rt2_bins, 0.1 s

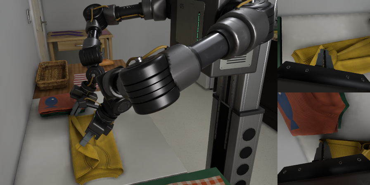R 571 -202 28, 53 0 -85, -85 0 -53, 4. L 545 106 75, 56 -23 -80, -38 -93 0, 4. Base. Camera 557 874 574, -24 -89 -40, -96 27 -2

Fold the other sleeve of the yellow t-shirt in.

0 128 128 128 128 128 128 255 133 128 134 129 131 128 241 128 128 128
